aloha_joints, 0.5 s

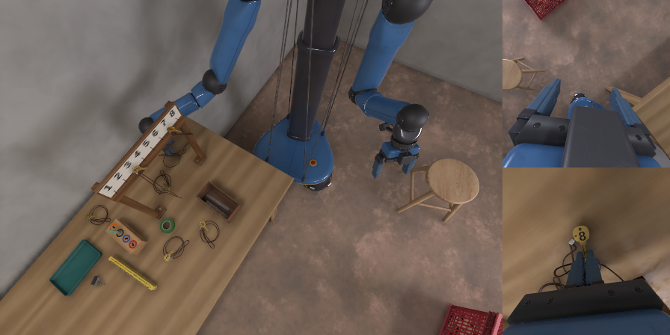R joints 42 26 61 0 -86 -94, 456 -557 33, 0 -1 -100, -78 62 -1, 7. L joints 25 -4 140 0 -113 0, 394 362 256, 35 16 -92, 42 -91 0, 94. Torso joints 760. Base. Camera 810 57 1102, -33 -18 -93, -30 95 -8
[0.436, -0.067, 2.442, 0.000, -1.977, -0.002, 1.00, 0.737, 0.450, 1.058, -0.002, -1.501, -1.634, 0.08, 0.760, 0.000, 0.000, 0.000]

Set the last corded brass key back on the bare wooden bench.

[0.436, -0.067, 2.442, 0.001, -1.977, -0.002, 1.00, 0.723, 0.404, 1.072, -0.001, -1.470, -1.620, 0.07, 0.760, 0.000, 0.000, 0.000]
